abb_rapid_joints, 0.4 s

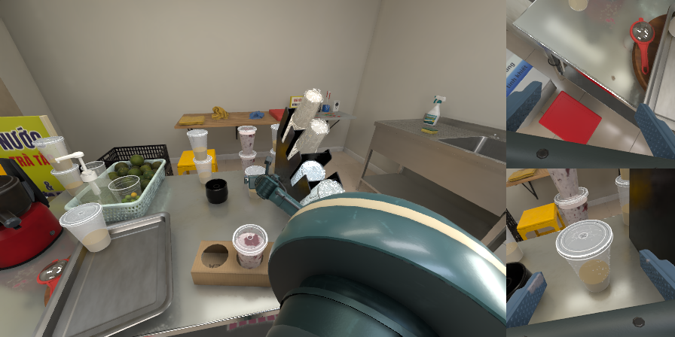R joints -9 42 22 104 -5 -58 -128, 445 -638 181, 59 -71 -38, -77 -64 1, 110. L joints 63 46 -51 94 -118 76 16, 602 235 243, 52 -20 -83, -38 -93 -1, 110. Torso joints 440. Base. Head -55 29. Camera 82 -74 595, 51 -71 -48, -82 -58 0
T_ROB_R: MoveAbsJ [-9.1,42.3,22.0,103.9,-5.0,-57.7,-128.5], vmax, fine, tool0;
T_ROB_R: g_MoveTo 109.6;
T_ROB_L: MoveAbsJ [63.3,45.8,-51.4,93.7,-117.8,76.5,15.9], vmax, fine, tool0;
T_ROB_L: g_MoveTo 109.7;
Set_torso [439.9];
Set_base [0.0,0.0,0.0];
Set_head [-54.6,28.9];

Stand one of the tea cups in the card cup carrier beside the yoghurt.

T_ROB_R: MoveAbsJ [-8.0,42.3,21.3,101.9,-5.0,-56.5,-128.5], vmax, fine, tool0;
T_ROB_L: MoveAbsJ [63.3,45.7,-51.5,93.7,-117.8,76.5,15.9], vmax, fine, tool0;
Set_base [-0.2,-0.2,0.0];
